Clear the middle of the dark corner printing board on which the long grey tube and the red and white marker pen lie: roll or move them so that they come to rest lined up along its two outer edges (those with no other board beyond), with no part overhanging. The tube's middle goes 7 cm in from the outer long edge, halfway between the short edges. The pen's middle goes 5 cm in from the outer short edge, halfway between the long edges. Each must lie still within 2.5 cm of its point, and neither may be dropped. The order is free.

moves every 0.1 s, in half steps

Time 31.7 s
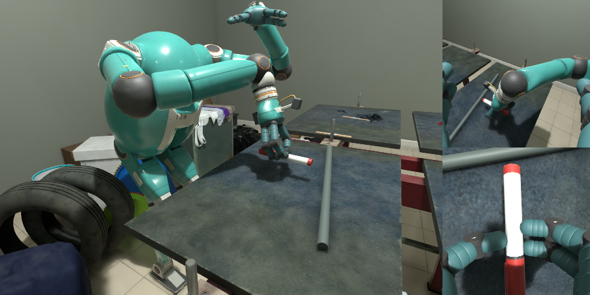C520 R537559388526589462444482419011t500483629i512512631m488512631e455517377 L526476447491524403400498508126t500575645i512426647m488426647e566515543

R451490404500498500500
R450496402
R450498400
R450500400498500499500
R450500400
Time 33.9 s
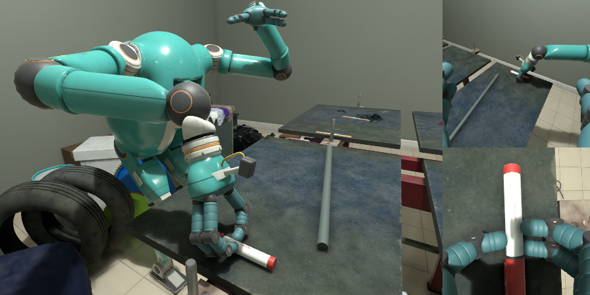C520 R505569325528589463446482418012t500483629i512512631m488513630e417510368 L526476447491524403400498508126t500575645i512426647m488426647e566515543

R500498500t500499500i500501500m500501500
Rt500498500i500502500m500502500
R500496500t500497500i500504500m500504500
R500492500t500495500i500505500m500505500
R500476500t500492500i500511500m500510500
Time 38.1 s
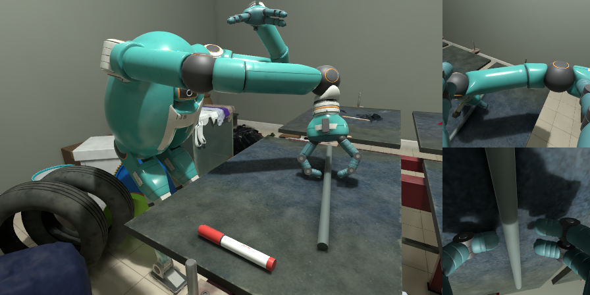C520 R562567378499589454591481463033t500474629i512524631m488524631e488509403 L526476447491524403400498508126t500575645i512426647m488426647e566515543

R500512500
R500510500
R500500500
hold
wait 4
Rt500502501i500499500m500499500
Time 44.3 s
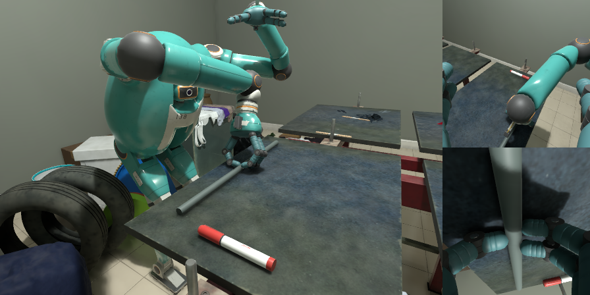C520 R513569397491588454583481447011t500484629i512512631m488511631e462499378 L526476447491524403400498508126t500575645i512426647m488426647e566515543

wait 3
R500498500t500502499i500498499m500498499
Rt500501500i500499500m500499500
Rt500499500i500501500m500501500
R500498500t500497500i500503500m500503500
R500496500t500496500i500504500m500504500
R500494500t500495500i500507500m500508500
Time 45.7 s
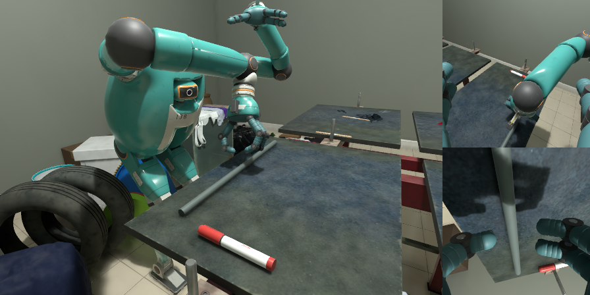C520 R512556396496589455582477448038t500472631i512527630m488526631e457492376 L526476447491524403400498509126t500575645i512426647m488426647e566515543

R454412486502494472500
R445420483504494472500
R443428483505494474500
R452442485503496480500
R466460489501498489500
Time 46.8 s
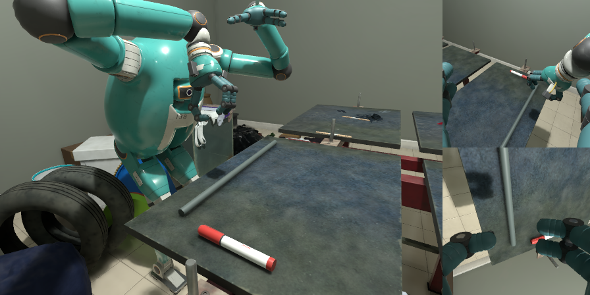C520 R496534392521588459577459451038t500472630i512527630m488527631e425480370 L526476447491524403400498508126t500575645i512426647m488426647e566515543

Rt500492505i500512509m500513509
Rt500486514i500518516m500519516
Rt500479514i500523513m500523513
Rt500472510i500526507m500526507
Rt500470504i500527502m500527502
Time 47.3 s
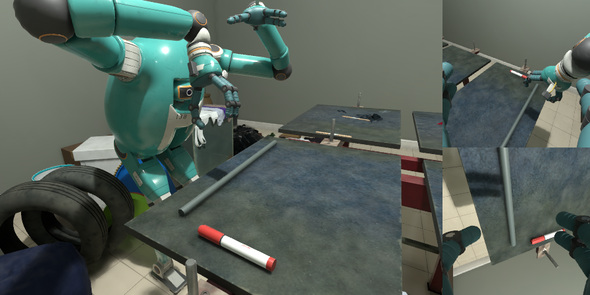C520 R496534392521588459577459451088t500448645i512553646m488554646e425480370 L526476447491524403400498509126t500575645i512426647m488426647e566515543

Rt500481502i500517501m500516501
Rt500488500i500509501m500510500
Rt500494499i500504500m500504500
hold
hold
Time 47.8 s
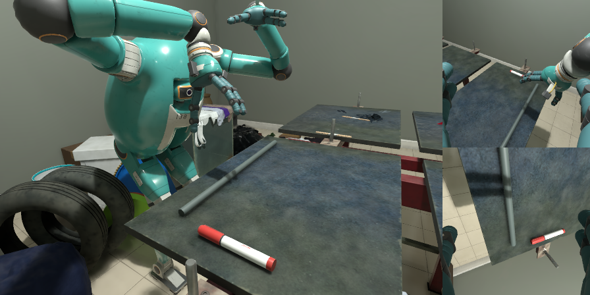C520 R496534392521588459577459451126t500425646i512573647m488574647e425480370 L526476447491524403400498509126t500575645i512426647m488426647e566515543

hold
hold
hold
hold
hold
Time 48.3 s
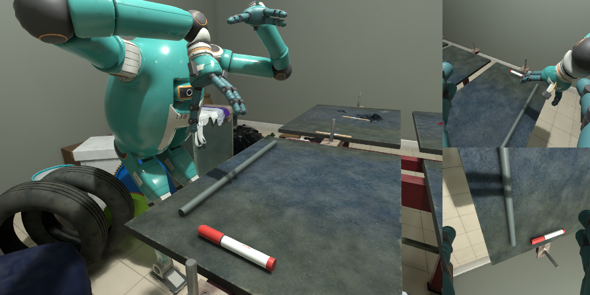C520 R496534392521588459577459451126t500424645i512573647m488574647e425480370 L526476447491524403400498508126t500575645i512426647m488426647e566515543

hold
hold
hold
hold
hold
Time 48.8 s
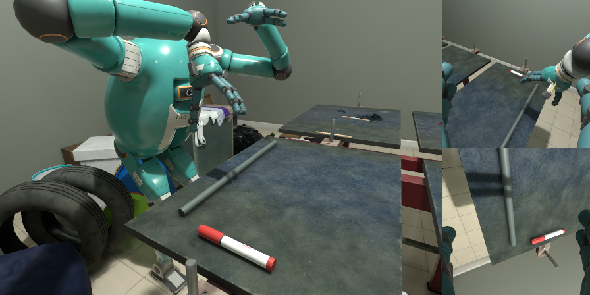C520 R496534392521588459577459451126t500424645i512573647m488574647e425480370 L526476447491524403400498508126t500575645i512426647m488426647e566515543

done
